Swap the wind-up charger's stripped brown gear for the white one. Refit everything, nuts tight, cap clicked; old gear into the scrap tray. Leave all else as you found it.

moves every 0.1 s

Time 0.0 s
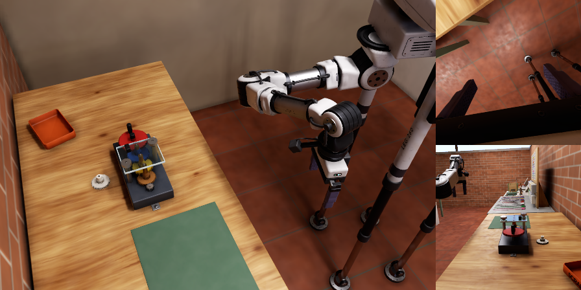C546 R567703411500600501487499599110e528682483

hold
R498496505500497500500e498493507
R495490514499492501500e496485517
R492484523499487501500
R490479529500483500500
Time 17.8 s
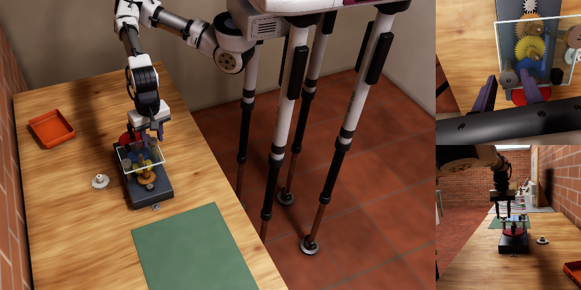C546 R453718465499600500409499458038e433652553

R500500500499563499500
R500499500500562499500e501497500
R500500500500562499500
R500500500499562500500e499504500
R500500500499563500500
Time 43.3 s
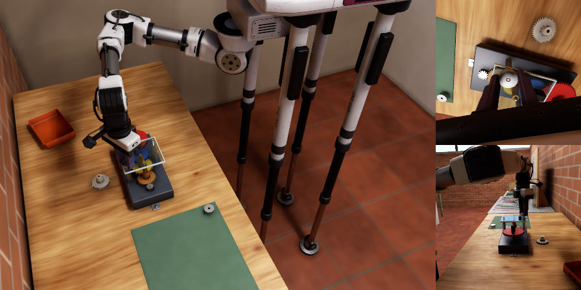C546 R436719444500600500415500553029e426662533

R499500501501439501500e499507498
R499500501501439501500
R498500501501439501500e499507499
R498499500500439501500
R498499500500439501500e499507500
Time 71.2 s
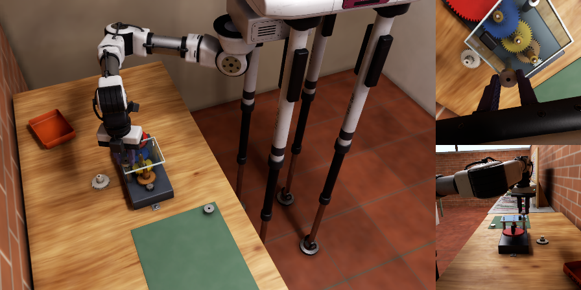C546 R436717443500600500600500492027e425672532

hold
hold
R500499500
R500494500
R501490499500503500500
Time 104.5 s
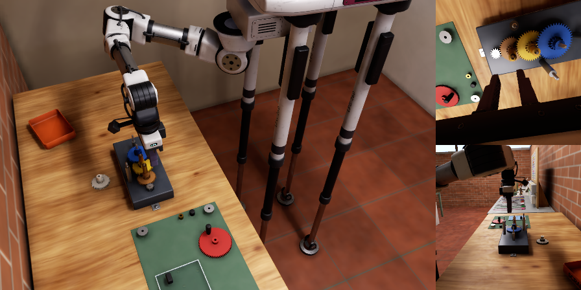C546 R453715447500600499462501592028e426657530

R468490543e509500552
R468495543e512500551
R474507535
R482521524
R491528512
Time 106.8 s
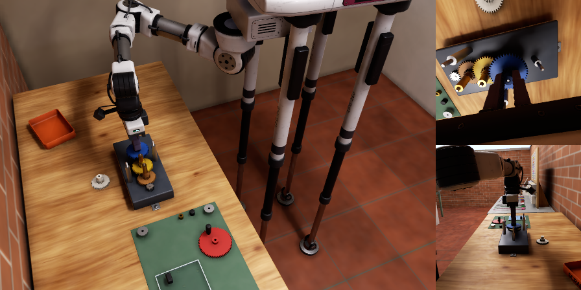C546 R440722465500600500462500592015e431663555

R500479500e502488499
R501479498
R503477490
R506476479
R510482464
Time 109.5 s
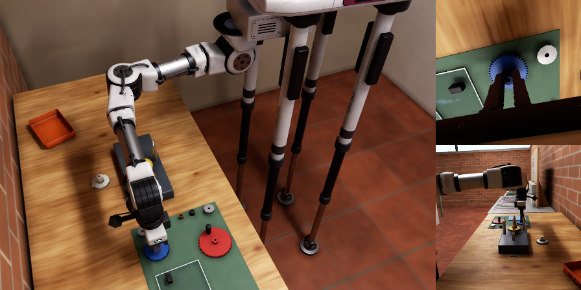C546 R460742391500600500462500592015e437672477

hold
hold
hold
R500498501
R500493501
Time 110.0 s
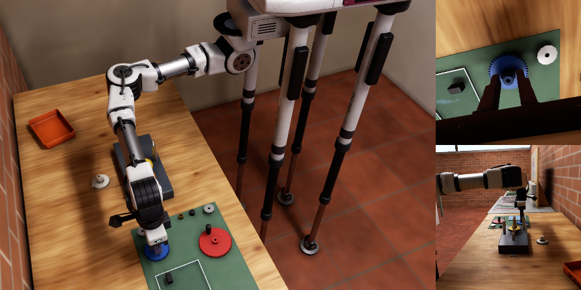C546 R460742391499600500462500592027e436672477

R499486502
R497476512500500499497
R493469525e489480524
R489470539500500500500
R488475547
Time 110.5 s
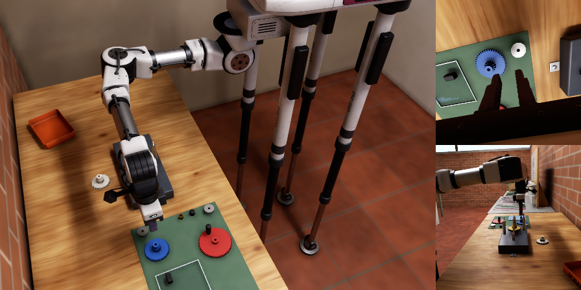C546 R457730403500600499462500592024e432665487

R488479550e485486549
R487479550e488485551
R487479551e492485550
R487479551501500500500
R487479551
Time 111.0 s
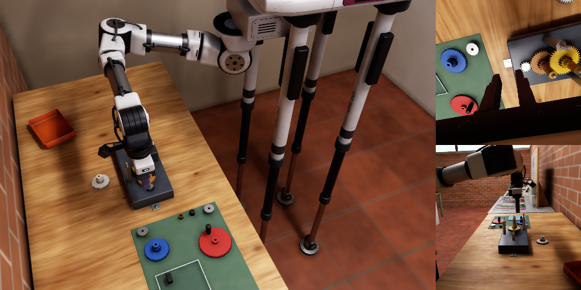C546 R450719429500600499462500592024e426658514

R487480551
R487482551e504491554
R487485549e507492552
R490495539
R494506526
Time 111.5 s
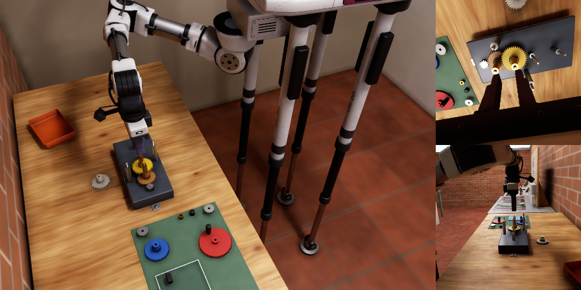C546 R445712453500600499462501592024e428655540

R497508512
hold
hold
R500500500
R499502500
R499510500
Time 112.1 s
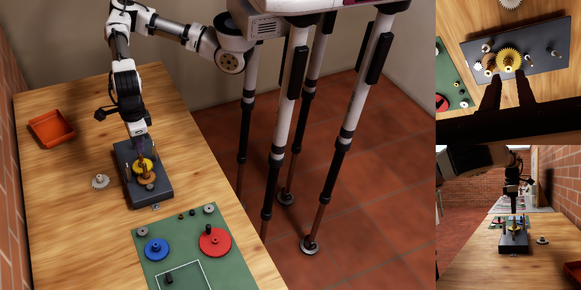C546 R444714455500600500462500592024e429657543

R500519500
R500523500
R500521500
R500517500e499505499
R500514500
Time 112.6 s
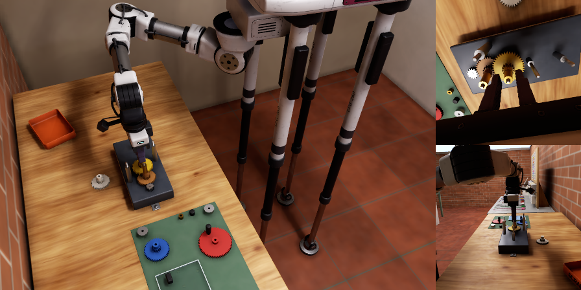C546 R444725455500600500462500592024e428661543

R500508500
hold
hold
R500500500500500500476
hold
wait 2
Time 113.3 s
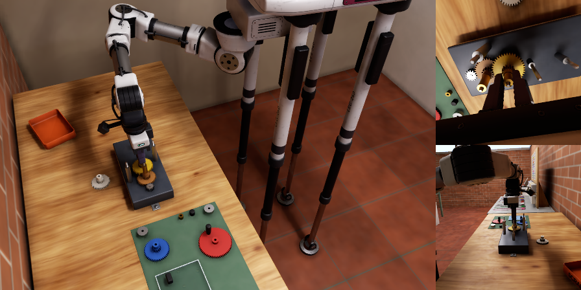C546 R444726455500600500462500592015e427662543

hold
hold
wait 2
R500493500
R500485500
R500481500
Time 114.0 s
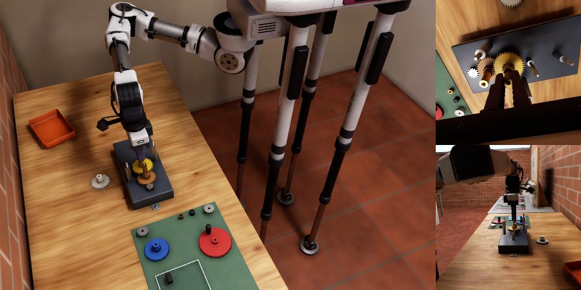C546 R444722455500600500462500592013e428661543

R501482498
R507481488
R514483475e497488472
R522493462e496490456
R525507454e496497446
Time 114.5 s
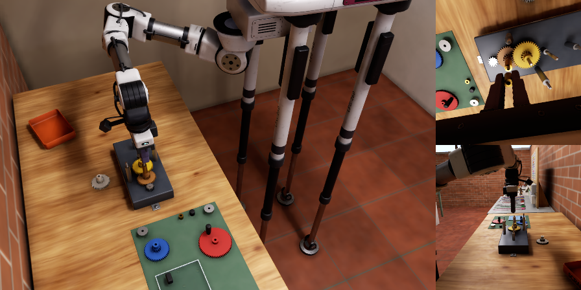C546 R449715445500600500462500592013e427656532

R526520453
R525528455
R524535458
R523538460e504518453
R520541465e506519458
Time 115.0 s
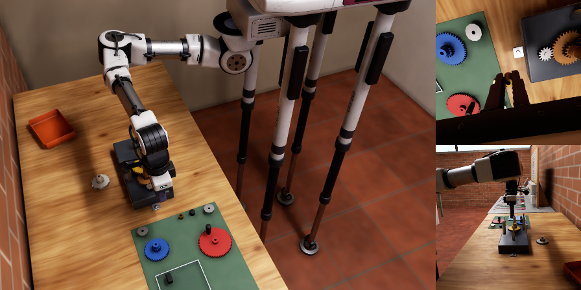C546 R462730422500600501462499592013e427663504

R517541470e506520466
R510537482
R504529493
R500518499
R500509500
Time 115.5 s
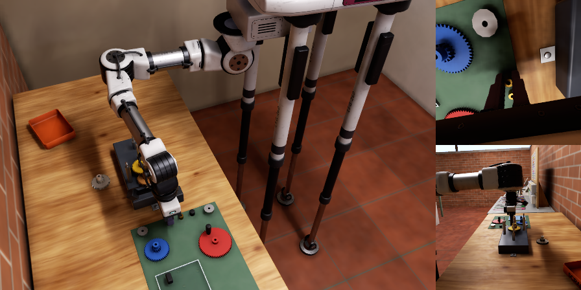C546 R467747414500600500462500592013e429671494

R499504500
hold
hold
R500500500
hold
hold
hold
R500500500500500500512
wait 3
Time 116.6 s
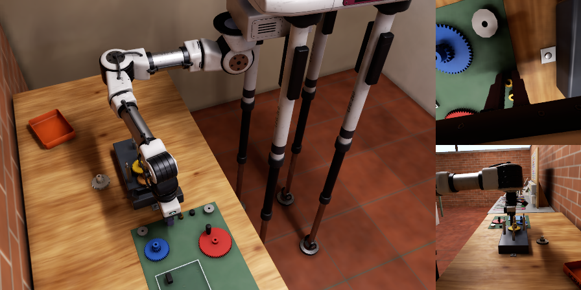C546 R467747414500600500462500592014e429672494

hold
hold
R500497500
R500487500
R498477503
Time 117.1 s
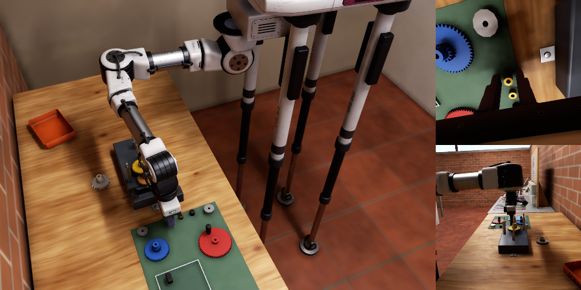C546 R467745414500600500462500592025e429671494

R494468510500500500503
R490465518e496479522
R485465527e495479531
R482467532e495480538
R481468534
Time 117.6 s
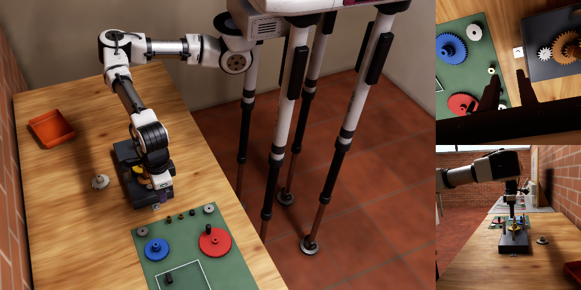C546 R461728424500600500462500592028e427661508

R480471535
R479475537
R478481540e502491546
R477488542e504494549
R478496540e505499546
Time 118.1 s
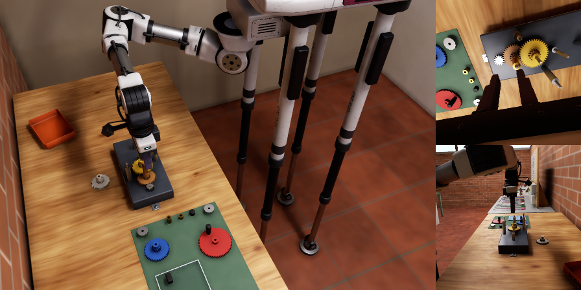C546 R450716444500600500462500592028e427656532

R481507533
R486518523
R493526511
R499528503
R500525500
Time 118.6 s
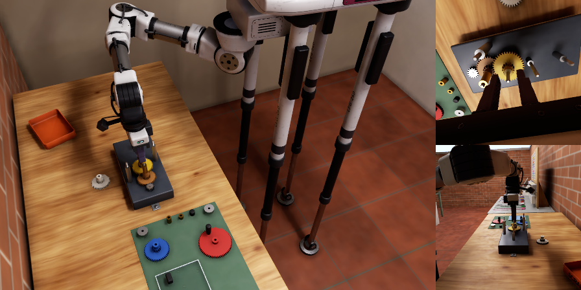C546 R444725455500600500462500592028e427662543

R500518500
R500509500
hold
hold
R500500500500500501472
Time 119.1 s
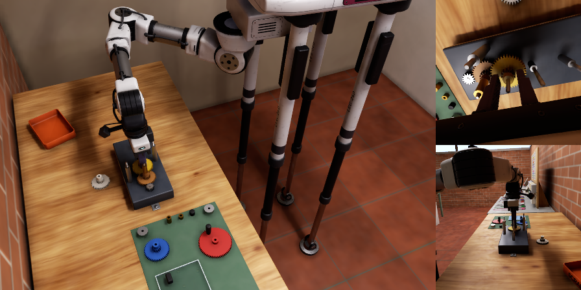C546 R444730455500600500462500592028e427665543

hold
R500500500500500500500
hold
hold
hold
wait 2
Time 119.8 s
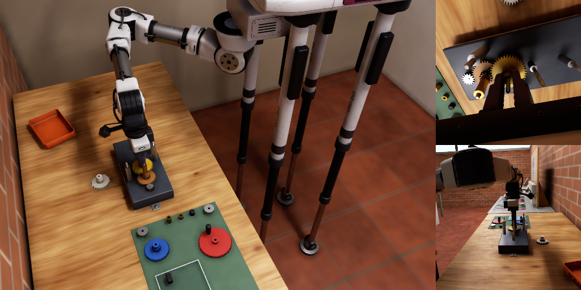C546 R444730455500600500462500592015e427665543

R500490500e502490500
R500480500e502488502
R500474500e502488502
R500475500e502488501
R500475500e503487500
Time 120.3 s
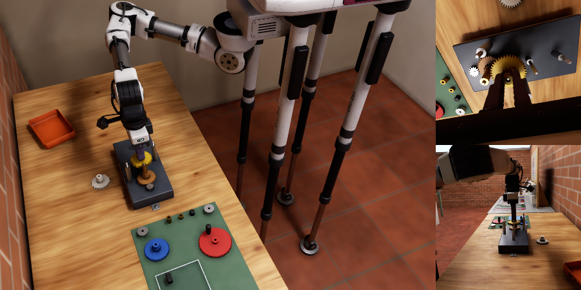C546 R444720455500600500462500592015e428660543

R501475498e502488499
R507477488e500488487
R515481476e498486472
R524492463
R529503455
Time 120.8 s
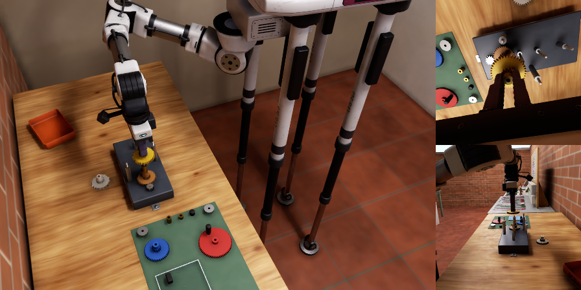C546 R450710446500600500462500592015e428653533

R530514453
R529520454e500506445
R528525455e503508447
R528528456e506512448
R527530457e509514449
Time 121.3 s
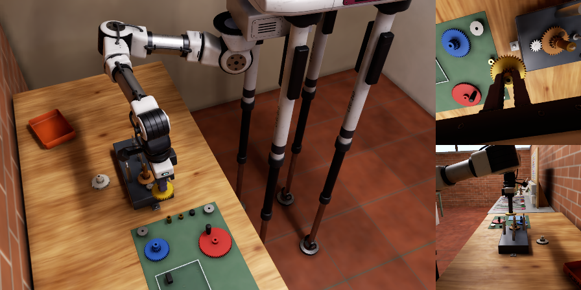C546 R465721422500600501462499592015e428657503

R527531458e511517451
R525533461e513520454
R522535466e513521461
R513532478e508518477
R505526490499500499500e503515490
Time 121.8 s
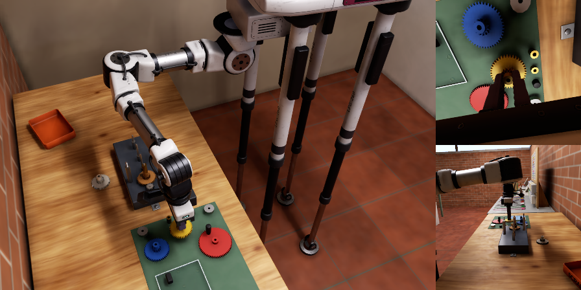C546 R476738404499600501462499592015e435666482

R501517498e500509498
R500510500
hold
hold
R499501500500500500512
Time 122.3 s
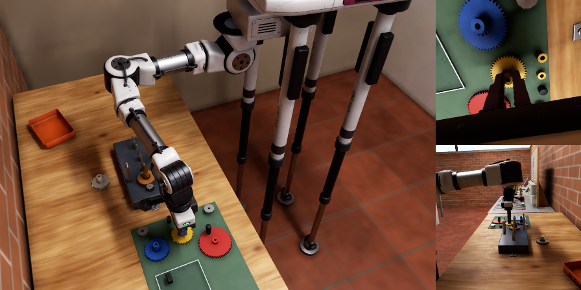C546 R477742403500600500462500592015e435669481

hold
hold
R500501501
R500499501
R500493500
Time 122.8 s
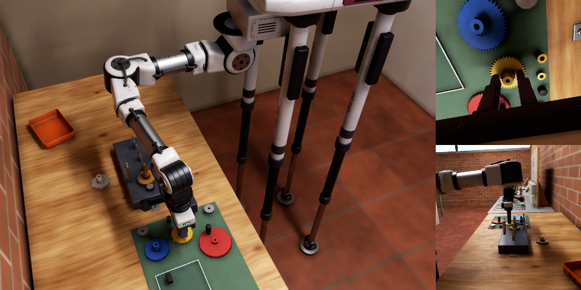C546 R476742403500600500462500592027e435669481

R499485501
R493475510
R486469520500500500497
R479469530e488480536
R474473537e488481542
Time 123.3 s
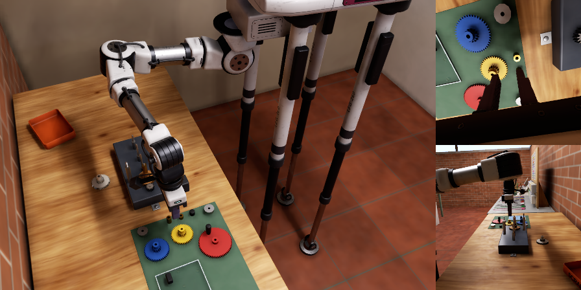C546 R470729412500600500462500592027e431662491

R473475540e488485548
R473475541e491486549
R472476541
R472476540
R472477540
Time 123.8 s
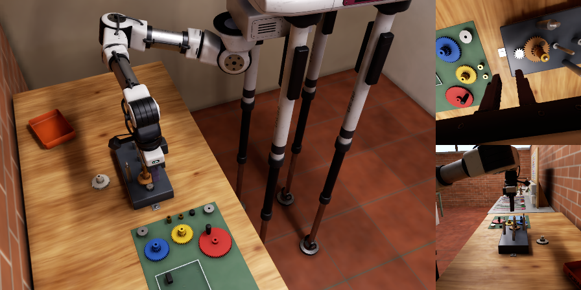C546 R456716434500600500462501592024e427656517

R474479538e502491546
R480491530
R487502520
R493506510
R497503503
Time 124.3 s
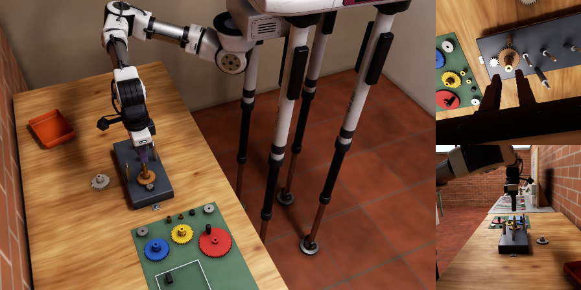C546 R448713445501600500462500592024e427655533

hold
hold
R500511500
R500523500
R500528500
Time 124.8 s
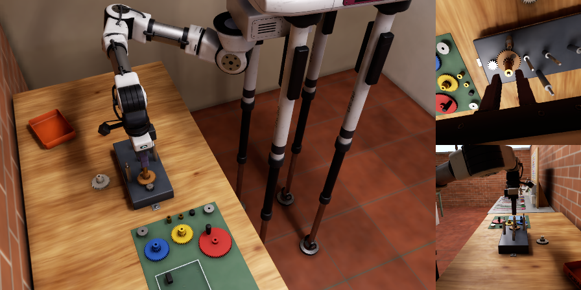C546 R448720445500600500462500592024e427657533

R500526500e498509499
R500521500
R500516500500500501500
R500509500
hold
